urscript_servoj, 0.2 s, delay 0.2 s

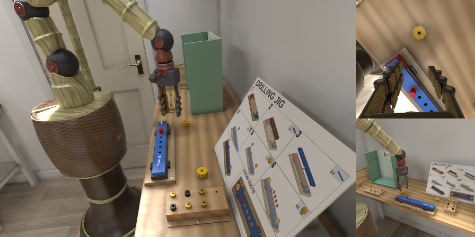R joints 0 -12 64 84 0 45 -74, 504 -4 114, -1 -1 -100, 96 -28 -1, 52. Torso joints 265. Base. Camera 777 -727 488, -29 83 -47, 96 26 -12
servoj([0.0057, -0.2106, 1.1165, 1.4618, -0.0086, 0.7841, -1.2894])
rq_move(154)
set_torso([0.265])
set_base([0.000, 0.000, 0.0000])

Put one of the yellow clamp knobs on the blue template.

servoj([-0.0908, -0.1296, 1.0909, 1.4014, 0.0077, 0.7861, -1.8976])
